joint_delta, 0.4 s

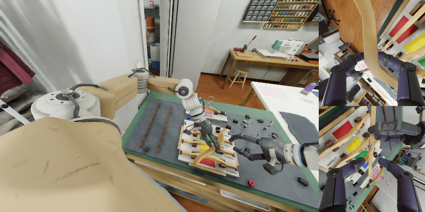R joints 90 17 -102 80 -36 20 71, 451 28 225, 0 70 -71, -1 71 70, 26, tips 0 -22 146, 0 21 147. L joints 72 38 -83 96 -50 12 33, 402 79 178, 0 -71 -71, 39 65 -65, 23, tips 0 19 145, 0 -20 146. Torso joints 636. Base. Head 50 43. Camera 70 65 651, 46 56 -68, 77 -64 0

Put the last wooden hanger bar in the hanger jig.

R500500500499500500500499t500500501i500500500 L501499500499500501500485t500475489i500537480 B499498536
